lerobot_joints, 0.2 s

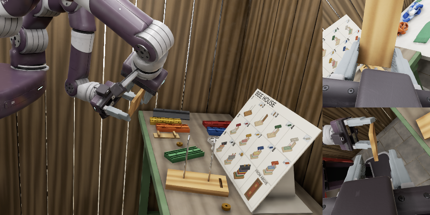R joints 12 51 -11 80 -139 -88 84, 513 -139 328, -19 72 -67, 90 -15 -41, 44. L joints -30 35 35 117 3 -92 -37, 481 -35 247, 89 -44 -8, -40 -69 -61, 57. Torso joints 814. Base. Camera 625 -938 555, -6 95 -31, 99 9 9
{"right_j1.pos": 12.5, "right_j2.pos": 51.3, "right_j3.pos": -11.0, "right_j4.pos": 79.8, "right_j5.pos": -138.8, "right_j6.pos": -87.5, "right_j7.pos": 84.0, "right_grip.pos": 47, "left_j1.pos": -29.7, "left_j2.pos": 35.0, "left_j3.pos": 34.7, "left_j4.pos": 117.4, "left_j5.pos": 3.4, "left_j6.pos": -92.3, "left_j7.pos": -37.2, "left_grip.pos": 61, "t1.pos": 813.9, "forward.pos": 0.0, "left.pos": 0.0, "turn_left.pos": 0.0}

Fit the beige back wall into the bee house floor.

{"right_j1.pos": 12.5, "right_j2.pos": 51.4, "right_j3.pos": -11.0, "right_j4.pos": 79.7, "right_j5.pos": -138.8, "right_j6.pos": -87.5, "right_j7.pos": 84.1, "right_grip.pos": 47, "left_j1.pos": -29.5, "left_j2.pos": 35.0, "left_j3.pos": 34.7, "left_j4.pos": 117.3, "left_j5.pos": 3.3, "left_j6.pos": -92.3, "left_j7.pos": -37.2, "left_grip.pos": 50, "t1.pos": 813.9, "forward.pos": 0.8, "left.pos": 0.3, "turn_left.pos": 0.0}
